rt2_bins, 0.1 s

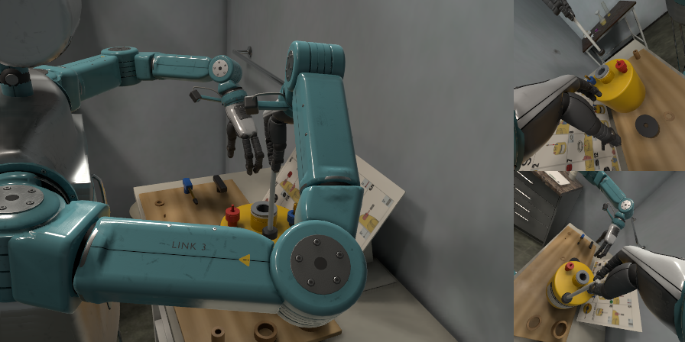R 440 -53 368, 0 1 -100, 20 98 1, 0, tips 15 37 124, 16 58 125, 6 44 67. L 480 207 241, 0 0 -100, -20 98 0, 86, tips 15 4 125, 24 -96 126, 6 -97 125. Base. Camera 143 -644 696, 36 81 -47, 92 -39 5

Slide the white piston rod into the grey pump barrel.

0 133 141 133 128 128 150 255 128 128 128 128 128 128 128 128 128 128 131 127 129 128 127 24 128 128 128 128 128 128 128 127 128 128 128 128
